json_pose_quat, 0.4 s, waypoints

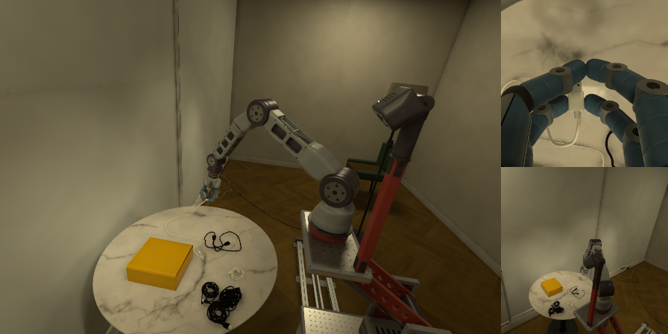R 814 -305 126, 15 -8 -99, -99 -5 -15, 0, tips 18 -5 145, 18 8 146, -18 6 147, -18 -22 147. Base. Camera 499 826 835, 8 -92 -39, -99 -13 9
{"arm": {"position": [0.814, -0.305, 0.126], "rotation": [0.024, -0.719, 0.689, -0.081], "gripper": 0.000, "thumb": [0.018, -0.005, 0.145], "index": [0.018, 0.008, 0.146], "middle": [-0.018, 0.006, 0.147], "ring": [-0.018, -0.022, 0.147]}, "base": [0.000, 0.000, 0.000]}

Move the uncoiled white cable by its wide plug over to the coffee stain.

{"arm": {"position": [0.719, -0.284, 0.050], "rotation": [0.009, -0.633, 0.774, -0.020], "thumb": [0.018, -0.002, 0.144], "index": [0.018, 0.004, 0.145], "middle": [-0.018, -0.001, 0.144], "ring": [-0.018, -0.016, 0.145]}}
